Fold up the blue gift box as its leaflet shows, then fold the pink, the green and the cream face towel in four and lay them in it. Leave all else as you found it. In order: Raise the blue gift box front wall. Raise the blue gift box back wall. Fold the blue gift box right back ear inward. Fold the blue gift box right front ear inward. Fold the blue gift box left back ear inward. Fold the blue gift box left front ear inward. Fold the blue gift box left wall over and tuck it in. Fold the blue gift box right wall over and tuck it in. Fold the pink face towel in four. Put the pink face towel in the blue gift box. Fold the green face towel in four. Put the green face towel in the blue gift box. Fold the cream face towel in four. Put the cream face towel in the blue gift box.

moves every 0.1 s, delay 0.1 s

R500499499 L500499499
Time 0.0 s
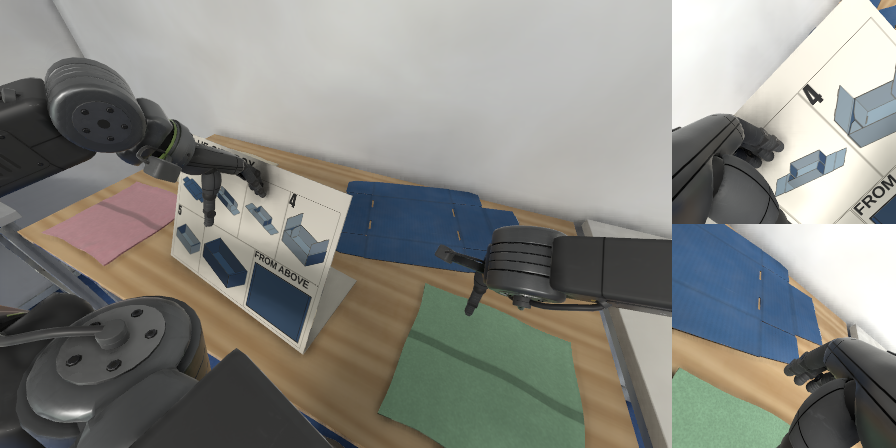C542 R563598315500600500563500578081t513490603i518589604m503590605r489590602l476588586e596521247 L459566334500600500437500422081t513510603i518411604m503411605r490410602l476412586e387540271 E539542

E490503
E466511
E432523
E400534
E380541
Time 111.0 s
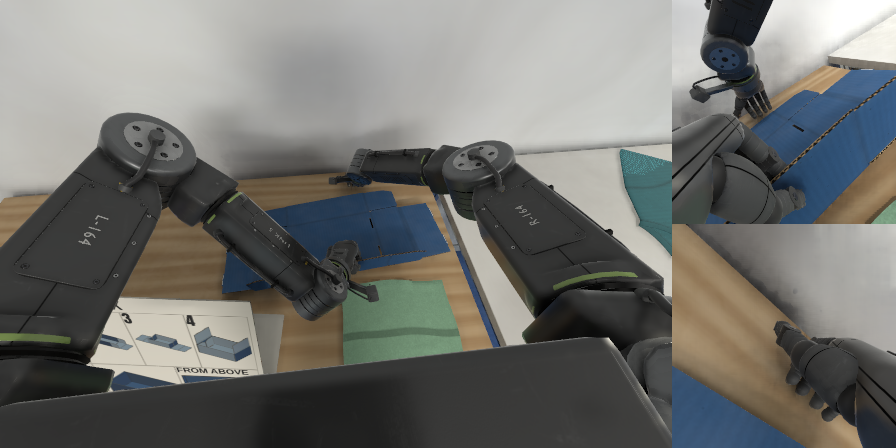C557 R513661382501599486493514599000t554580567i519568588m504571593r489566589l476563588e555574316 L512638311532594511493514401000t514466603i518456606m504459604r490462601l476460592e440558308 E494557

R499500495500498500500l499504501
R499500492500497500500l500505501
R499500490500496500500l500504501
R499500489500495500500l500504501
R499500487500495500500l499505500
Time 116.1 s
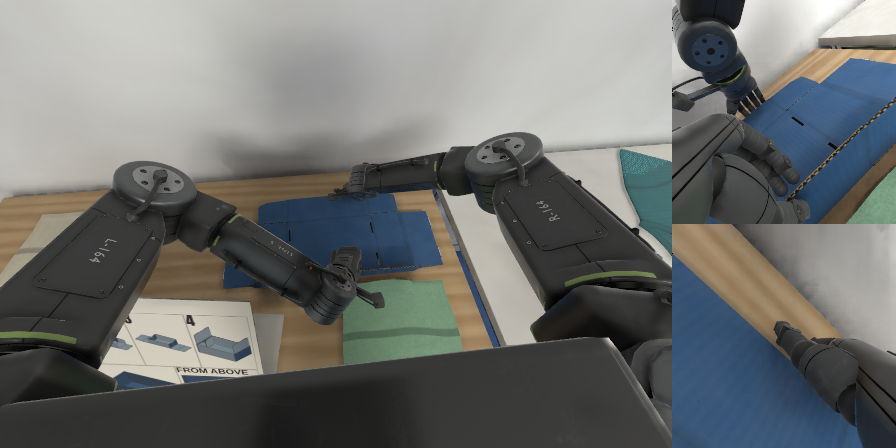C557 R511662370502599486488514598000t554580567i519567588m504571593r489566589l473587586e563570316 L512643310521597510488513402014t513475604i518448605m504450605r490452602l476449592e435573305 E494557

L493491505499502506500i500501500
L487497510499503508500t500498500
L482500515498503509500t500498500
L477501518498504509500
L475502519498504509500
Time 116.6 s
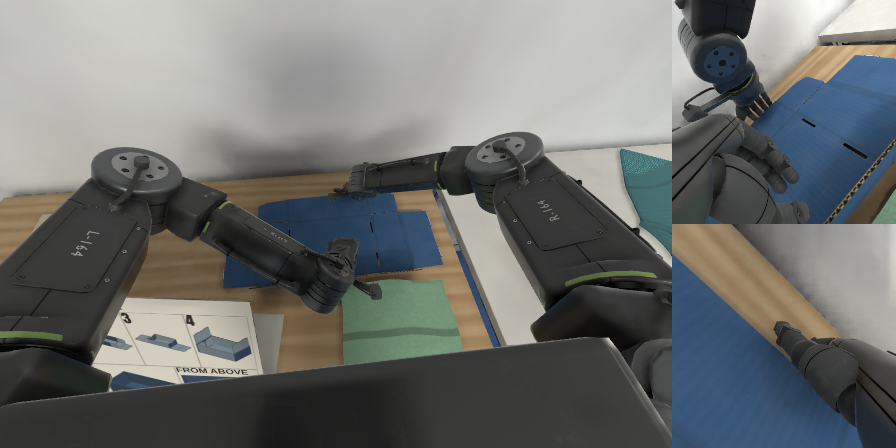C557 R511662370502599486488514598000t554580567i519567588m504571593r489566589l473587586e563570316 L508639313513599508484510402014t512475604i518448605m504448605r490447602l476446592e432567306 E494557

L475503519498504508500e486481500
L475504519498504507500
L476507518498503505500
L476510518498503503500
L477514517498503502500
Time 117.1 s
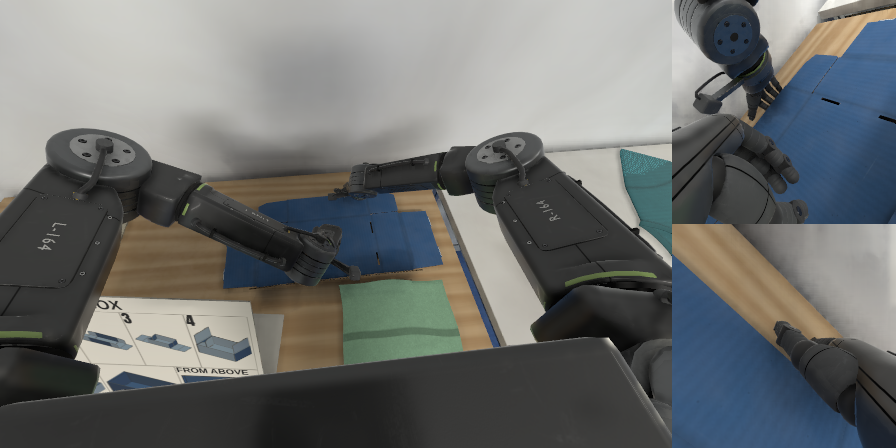C557 R511662370502599486488514598000t554580567i519567588m504571593r489566589l473587586e563570316 L497641321502600504477505403013t512474604i518448605m504448605r490447602l476446592e426561305 E494557

L478516516498503501500
L481518514498503501500
L484520511498503501500e486515492
L488522508
L491523506499502500500
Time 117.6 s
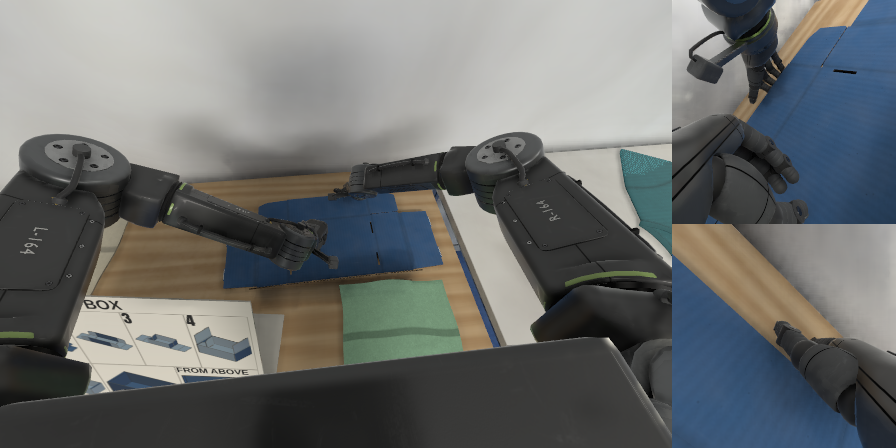C557 R512662370502599486488514598000t554580567i519567588m504571593r489566589l473587586e563570316 L489648328500600501473501404013t512474604i518448605m504448605r490447602l476446592e419562303 E494557

L494523504
L496521502
L498519501
L499516499
L499511499
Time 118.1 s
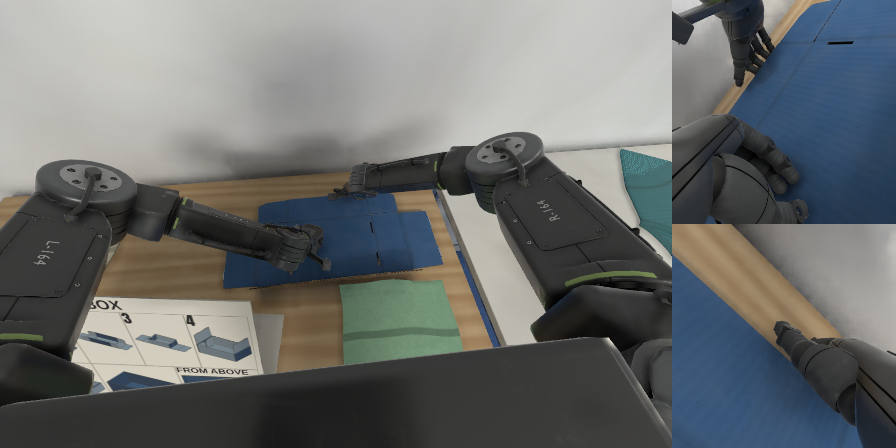C557 R512662370502599486488514598000t554580567i519567588m504571593r489566589l473587586e563570316 L486658330500600499471499404013t512474604i518448605m504448605r490447602l476446592e418569301 E494557

Lm499499501
Lt501495499i499502500m500501500
Lt502487496i499506498m500503499
L499505499t503479492i499510496m500505498
hold
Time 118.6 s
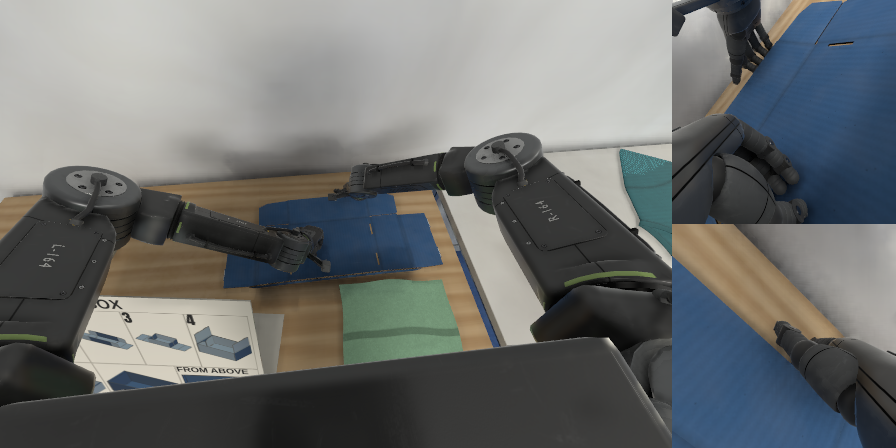C557 R511662370502599486488514598000t554580567i519568588m504571593r489566589l473587586e562571316 L486659331500600500471500404008t513470603i517449605m504449605r490447602l476446592e418571301 E494557

Lt499511504i501495502m500496502
L499501497i501493503m500494503e504498502
L499497497i501492503m500493503
L499496495t499509502i501492503
L499495492t499507501m499495502
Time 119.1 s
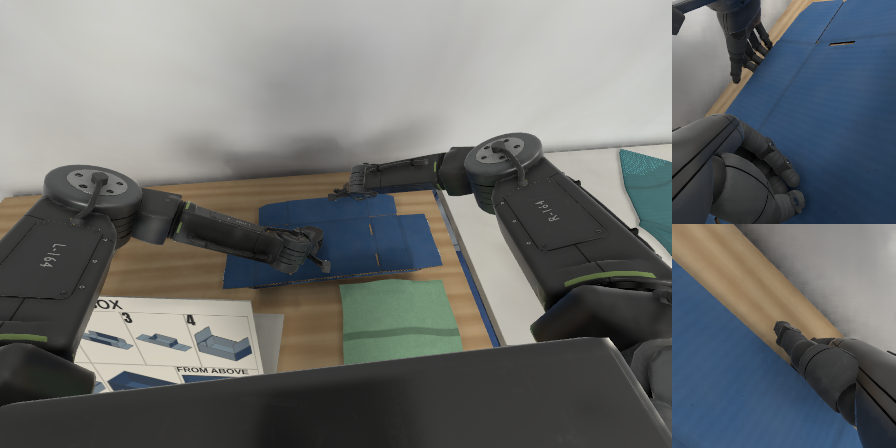C557 R512662370502599486488514598000t554580567i519567588m504571593r489566589l473587586e563571316 L486659330500600500471500404003t513467603i518451604m504450604r490447602l476446592e418570301 E494557

L499497488i500494502
L498498485t500501500
L498500483t500499500
L498502484i500502499m500502499
L499505487i500503499m501503499e495512494
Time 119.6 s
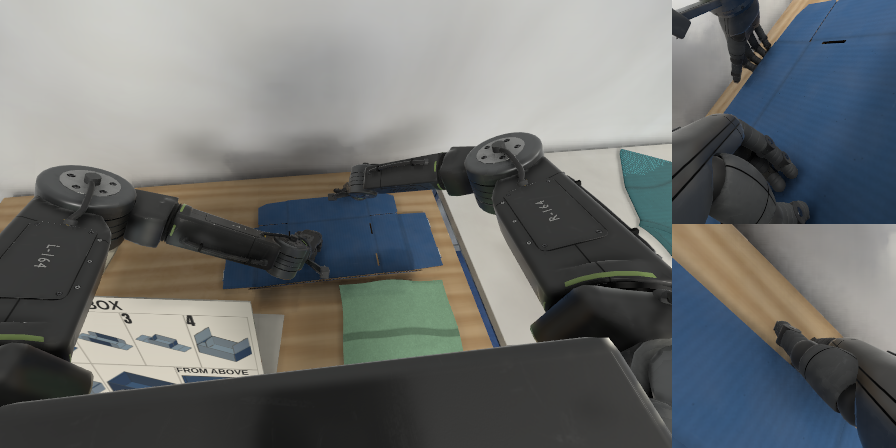C557 R511662370502599486488514598000t554580567i519567588m504571593r489566589l473587586e563570316 L485658326500600500471500404019t513475604i518442607m503445606r490447602l476446592e416570300 E494557

L500508492i500505499e496515493
L500509494i500506499
Li500507499
Li500509498
Li500510498
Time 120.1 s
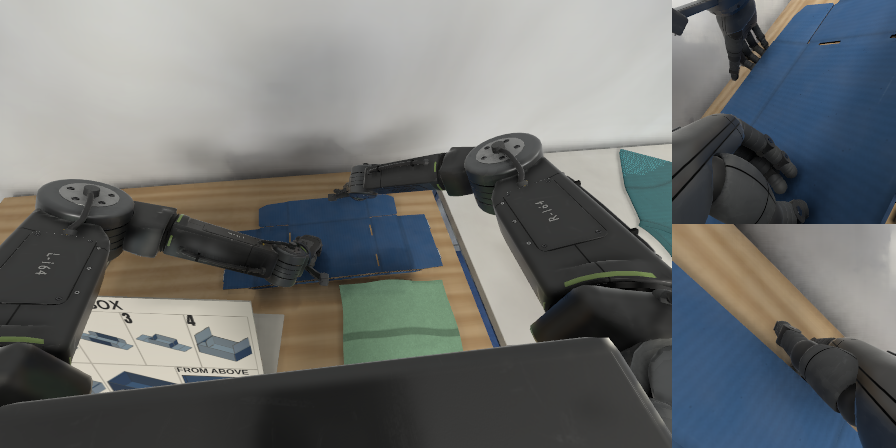C557 R512662370502599486488514598000t554580567i519567588m504571593r489566589l473587586e563571316 L485659324501600501471501404017t512474604i518442607m504447605r490447602l476446592e415574298 E494557

Li500511498
Li500510498
R500498499
R499497496 Lt500499500i500510497
R499497493
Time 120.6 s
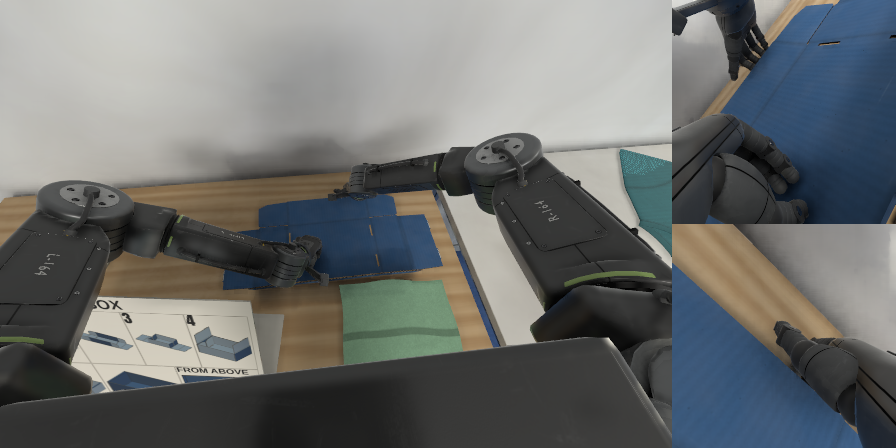C557 R511662370502599486488514598000t554580567i519568588m504571593r489566589l473587586e563571316 L485659323501600501471501404012t512473604i518450605m504447605r490447602l476446592e414574298 E494557

R499496491 L499505498t501501501i500497501
R500494490 Li500494502m500501500
R500490490
R500488491 Lt501502501
R500486492 Li500497501m499501501
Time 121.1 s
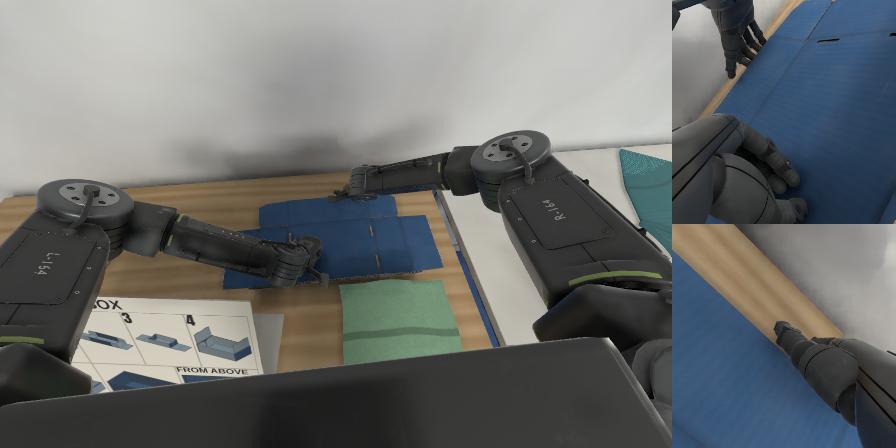C557 R511660367502599486489514598000t554580567i519569588m504571593r489567589l473587586e565569316 L485659323500600500471500404011t512472604i518451605m504448605r490447602l476446592e414574298 E494557

R500486492e505488502 Li500496501
R500486492 Li500495501
R500487492
R499488493 Li500495501m500499501
R499491494 Li500495501
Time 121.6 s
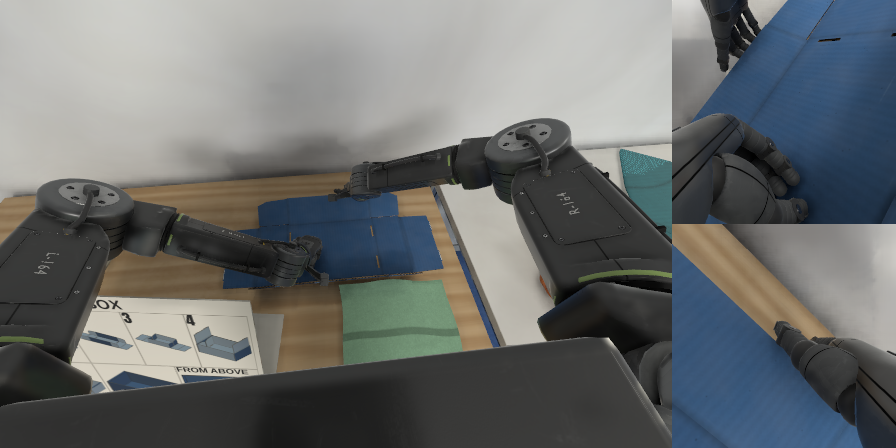C557 R512655364502599486489514598000t554580567i519570589m504571593r489568590l473587586e568565317 L485659323500600500471500404011t513473605i518450605m503449605r490447602l476446592e414574298 E494557

R499494495 Lt501502501m500498501
R499496497 Li500495501
hold
Lt501503500m500498501
hold
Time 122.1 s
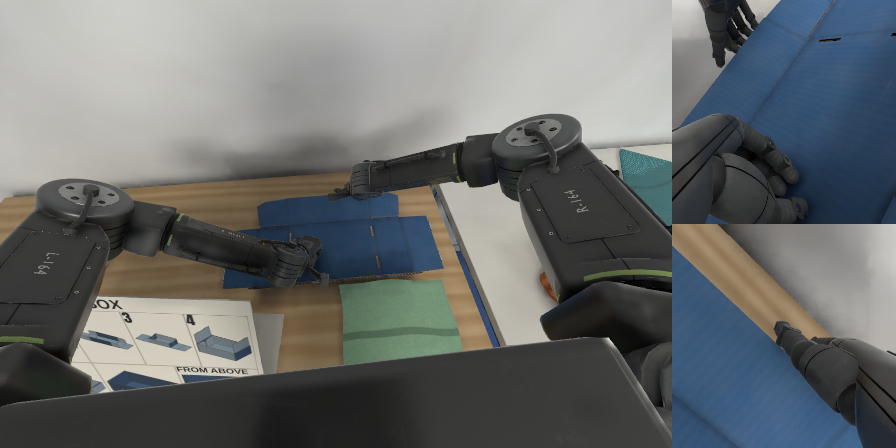C557 R512653363502599486489514598000t554580567i519569589m504571593r489568590l473587586e569563317 L485659323500600500471500404012t513473604i518448605m503449605r490447602l476446592e414574298 E494557

hold
R499497497 Lm500497501
R498495494501501500500 Lt501503501
R498493490 Li500496502
R498492487
R497491485500501500500 Lm500497501
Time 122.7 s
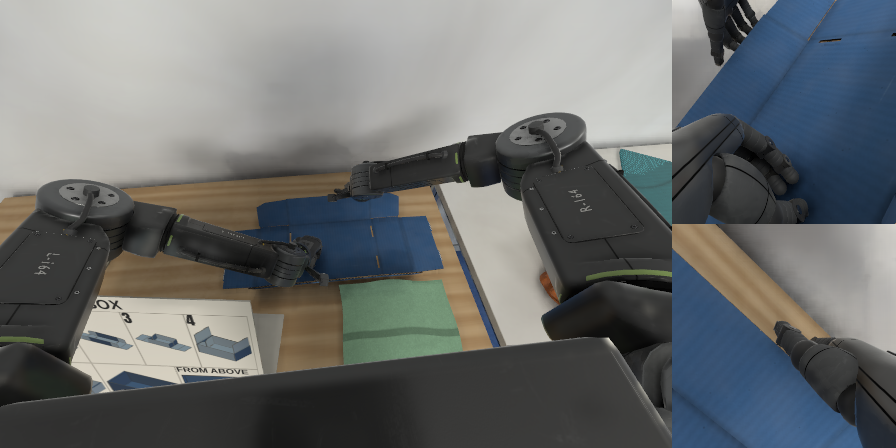C557 R512652361501599486490514598000t554580567i519569589m504571593r488568590l473587586e570563316 L485659323500600500471500404012t513473604i518448605m503448605r490447602l476446592e414574298 E494557

R497490483 Lt500503501
R495490481 Li500495501m500498501
R495491479
R495493478i500498500
R496494478e502496500 Li500495501
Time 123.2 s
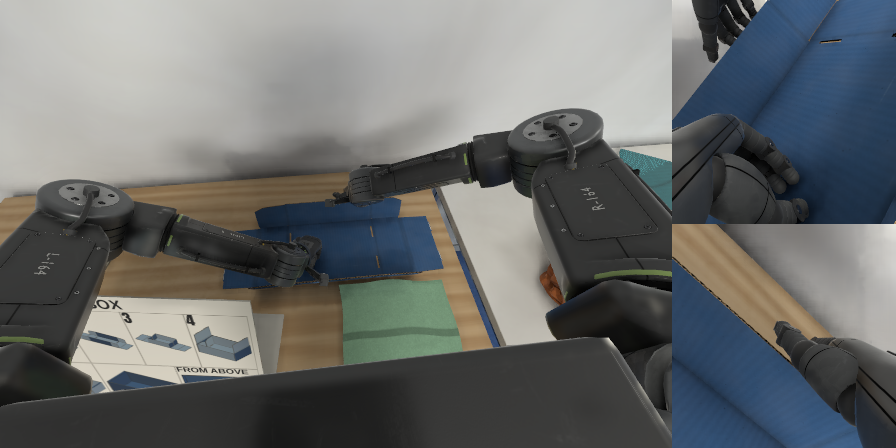C557 R511648354501599486491514599000t554580567i519569588m504571593r488568590l473587586e573561316 L485659323500600500471500404013t513473604i518448605m503447605r490447602l476446592e414574298 E494557

R496497477e501497500 Lm500499501
R496499477i500499500
R497502477 Li500495501
R499504478
R500506480 Li500495501m500500501
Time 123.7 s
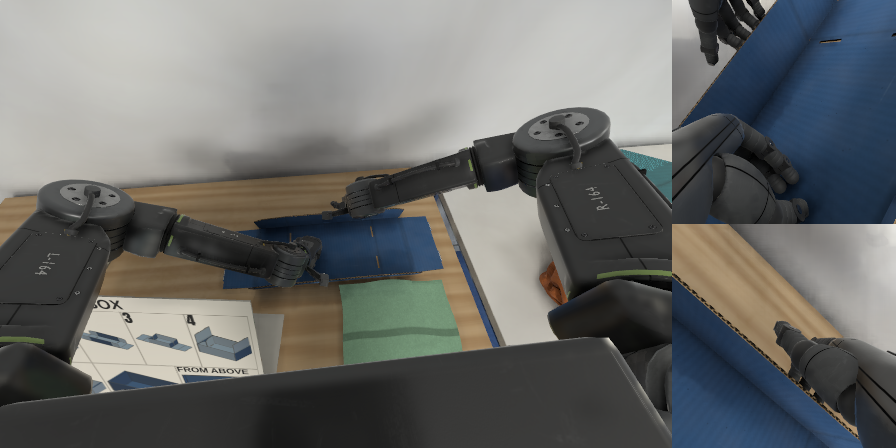C557 R509648346501599486490514599000t554580567i519569589m504571593r488569590l473587586e574561316 L485659323500600500471500404013t513473604i517448605m503447605r490447602l476446592e414574298 E494557

R501508482 Lt500504501
R501508484m500499500
R501508486r500498499
R501507489 Li501496501
Rm500497500r500499500
